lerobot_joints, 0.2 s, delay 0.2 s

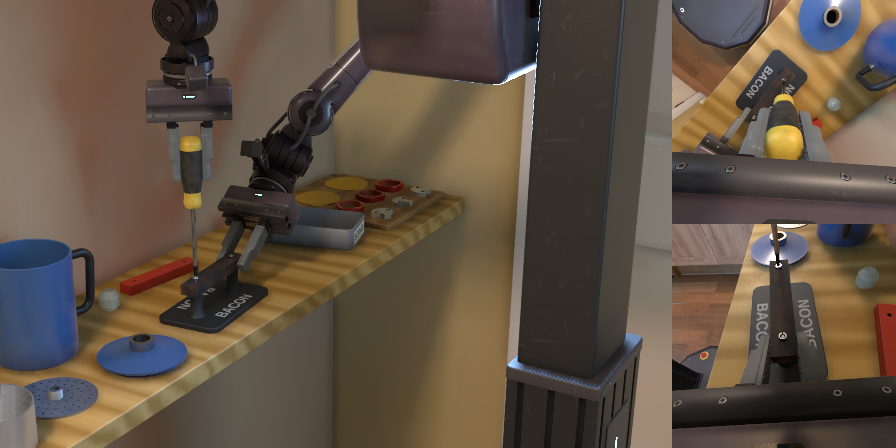R joints 58 38 -111 73 -14 36 -145, 431 -59 903, -9 83 -56, 99 11 0, 25. L joints 96 20 -111 103 -70 1 123, 420 47 1069, 0 0 -100, 76 65 0, 28. Torso joints 928. Base. Camera -477 1168 1500, 48 -81 -33, -86 -52 1
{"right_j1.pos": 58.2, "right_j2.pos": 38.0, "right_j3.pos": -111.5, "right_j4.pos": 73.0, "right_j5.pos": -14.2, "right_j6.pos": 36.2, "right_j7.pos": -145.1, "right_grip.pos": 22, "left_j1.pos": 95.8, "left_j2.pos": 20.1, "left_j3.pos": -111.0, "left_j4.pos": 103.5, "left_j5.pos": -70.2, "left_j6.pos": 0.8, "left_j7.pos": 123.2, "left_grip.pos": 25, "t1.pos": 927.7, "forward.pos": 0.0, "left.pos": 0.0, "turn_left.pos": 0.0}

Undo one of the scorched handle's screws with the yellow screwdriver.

{"right_j1.pos": 58.3, "right_j2.pos": 38.1, "right_j3.pos": -111.4, "right_j4.pos": 73.2, "right_j5.pos": -14.2, "right_j6.pos": 36.0, "right_j7.pos": -145.0, "right_grip.pos": 0, "left_j1.pos": 101.1, "left_j2.pos": 17.9, "left_j3.pos": -116.9, "left_j4.pos": 104.6, "left_j5.pos": -64.8, "left_j6.pos": 4.4, "left_j7.pos": 74.8, "left_grip.pos": 0, "t1.pos": 926.4, "forward.pos": 0.0, "left.pos": 0.0, "turn_left.pos": 0.0}
